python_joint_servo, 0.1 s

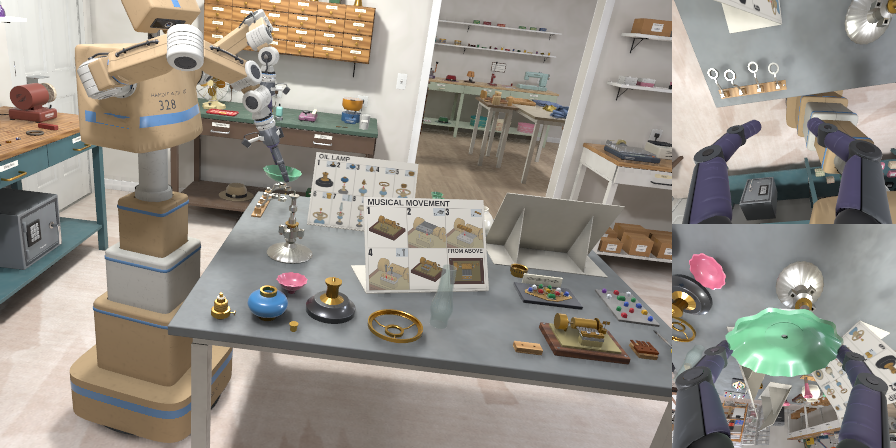R joints 116 7 -122 87 -47 10 53, 502 -68 318, 31 21 -92, -52 86 2, 113, tips 0 -64 147, 0 65 147. L joints 143 42 -121 130 -72 32 -92, 299 288 392, 0 1 -100, 9 -100 -1, 52, tips 0 35 145, 0 -34 146. Torso joints 589. Base. Camera 1020 -1553 766, -20 91 -36, 96 25 10
right.servo_j([2.027, 0.126, -2.129, 1.519, -0.818, 0.177, 0.931])
right.gripper.move(0.113)
right.move_thumb(0.000, -0.064, 0.147)
right.move_index(0.000, 0.065, 0.147)
left.servo_j([2.489, 0.739, -2.114, 2.268, -1.255, 0.561, -1.614])
left.gripper.move(0.052)
left.move_thumb(0.000, 0.035, 0.145)
left.move_index(0.000, -0.034, 0.146)
torso.move(0.589)
base.move(0.000, 0.000, 0.000)

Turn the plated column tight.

right.servo_j([1.955, 0.023, -2.139, 1.362, -0.732, 0.206, 0.760])
right.gripper.move(0.098)
right.move_thumb(0.000, -0.053, 0.149)
right.move_index(0.000, 0.049, 0.150)
left.servo_j([2.487, 0.740, -2.114, 2.269, -1.254, 0.560, -1.614])
left.gripper.move(0.051)
